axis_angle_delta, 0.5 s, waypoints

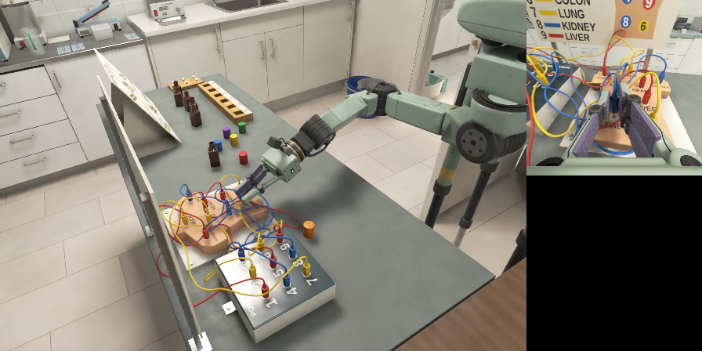R 795 -219 76, 93 11 -34, 13 -99 2, 13. Base. Camera 1036 372 611, -35 -71 -60, -87 49 -7

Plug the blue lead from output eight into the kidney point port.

position: -1.1 -0.2 -0.3; rotation: 0.29 0.95 -0.11 0.4; gripper: 1.2
base: 0.0 0.0 0.0
